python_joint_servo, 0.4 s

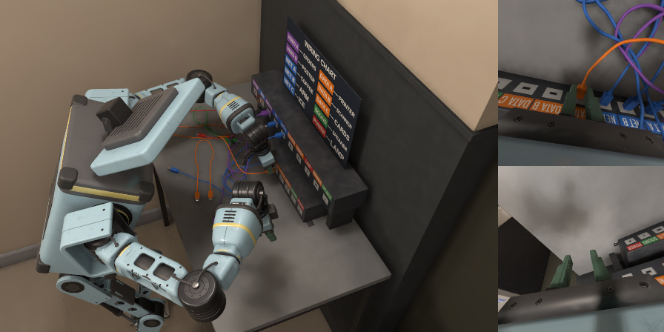R joints 128 47 -92 114 84 -85 68, 515 -203 194, 35 1 -94, 1 100 1, 34. L joints 110 34 -93 95 70 -80 76, 580 177 50, 27 6 -96, -24 97 0, 16. Torso joints 430. Base. Camera 320 -1017 1388, 10 67 -74, 99 -14 1
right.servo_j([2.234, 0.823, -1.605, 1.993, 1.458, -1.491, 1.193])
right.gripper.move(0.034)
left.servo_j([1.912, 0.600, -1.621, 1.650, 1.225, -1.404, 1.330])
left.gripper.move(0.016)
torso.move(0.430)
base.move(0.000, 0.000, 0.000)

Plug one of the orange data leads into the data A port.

right.servo_j([2.232, 0.820, -1.606, 1.986, 1.457, -1.490, 1.189])
left.servo_j([1.910, 0.586, -1.620, 1.604, 1.218, -1.396, 1.300])
left.gripper.move(0.000)
